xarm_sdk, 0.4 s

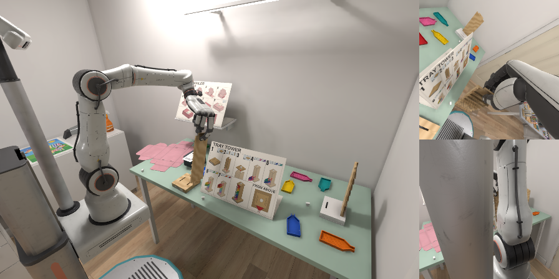R 497 -156 1172, -28 -2 -96, 6 -100 1, 0, tips 22 56 177, 34 77 178, 9 77 178, -14 60 79, -31 60 72. Base. Camera -121 -785 1561, 66 62 -42, 67 -75 -5
arm.set_servo_cartesian([496.7, -156.3, 1171.7, 179.5, 16.6, 3.0])
arm.set_gripper_position(1)
arm.move_thumb(21.6, 55.6, 176.5)
arm.move_index(34.1, 77.2, 177.8)
arm.move_middle(9.1, 76.9, 178.0)
arm.move_ring(-14.0, 60.2, 79.5)
arm.move_little(-31.2, 60.0, 72.4)
base.move(0.0, 0.0, 0.0)

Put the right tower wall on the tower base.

arm.set_servo_cartesian([495.9, -81.1, 1145.1, 179.8, 8.1, 2.6])
arm.set_gripper_position(0)
arm.move_thumb(24.2, 78.7, 167.8)
arm.move_index(31.4, 65.7, 173.2)
arm.move_middle(7.9, 65.1, 172.4)
arm.move_ring(-14.2, 60.5, 79.1)
arm.move_little(-30.7, 60.0, 72.4)
